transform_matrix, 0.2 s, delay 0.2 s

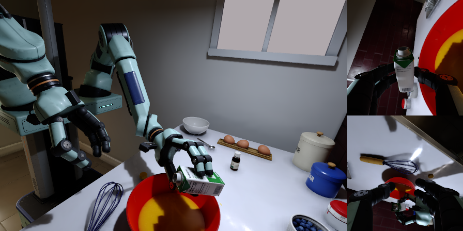R 596 -249 158, 55 16 -82, -42 90 -10, 48, tips 0 -36 177, 15 35 178, -15 34 178. L 841 -153 136, 89 -44 -9, -20 -20 -96, 34, tips 0 28 176, 15 -28 178, -15 -28 178. Camera 931 -471 407, -44 83 -34, 87 49 9
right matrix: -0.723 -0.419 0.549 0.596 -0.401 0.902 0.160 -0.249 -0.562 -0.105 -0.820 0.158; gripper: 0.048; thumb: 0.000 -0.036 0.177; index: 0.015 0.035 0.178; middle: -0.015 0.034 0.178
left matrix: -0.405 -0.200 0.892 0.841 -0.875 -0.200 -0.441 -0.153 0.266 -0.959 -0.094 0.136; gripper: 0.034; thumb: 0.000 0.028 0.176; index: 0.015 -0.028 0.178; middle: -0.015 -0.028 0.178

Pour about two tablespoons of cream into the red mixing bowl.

right thumb: 0.000 -0.035 0.177; index: 0.015 0.034 0.179
left matrix: -0.505 -0.220 0.834 0.846 -0.822 -0.172 -0.543 -0.160 0.263 -0.960 -0.094 0.137; gripper: 0.019; thumb: 0.000 0.010 0.170; index: 0.015 -0.013 0.173; middle: -0.015 -0.013 0.173
